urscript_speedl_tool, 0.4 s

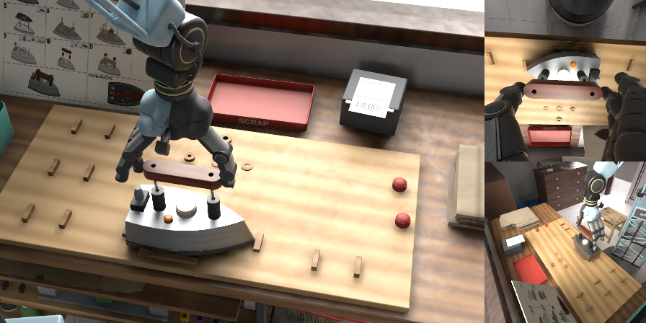R -118 907 891, -2 100 1, -98 -2 21, 134, tips 0 -82 176, 30 95 176, 0 75 178, -30 95 176. Base. Camera 1088, -1 71 71, 100 2 0

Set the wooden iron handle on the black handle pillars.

speedl(in_tool([-0.001, -0.001, 0.025, 0.01, 0.00, 0.00]), a=5)
rq_move(56)
set_thumb([0.000, 0.000, 0.000])
set_index([0.000, 0.000, 0.000])
set_middle([0.000, 0.000, 0.000])
set_ring([0.000, 0.000, 0.000])
set_base([0.000, 0.000, 0.000])
